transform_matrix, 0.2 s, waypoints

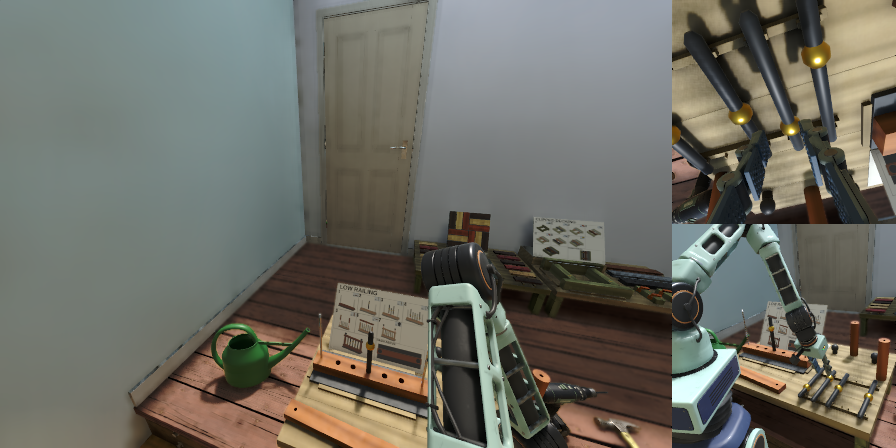R 331 -329 306, 40 -22 -89, 45 89 -2, 36. Base. Camera 12 124 1066, 93 -11 -34, -12 -99 0
matrix: -0.796 0.453 0.401 0.331 0.396 0.891 -0.222 -0.329 -0.458 -0.018 -0.889 0.306; gripper: 0.036
base: 0.000 0.000 0.000

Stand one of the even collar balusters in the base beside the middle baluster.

matrix: -0.840 0.429 0.332 0.301 0.396 0.903 -0.164 -0.361 -0.370 -0.006 -0.929 0.298
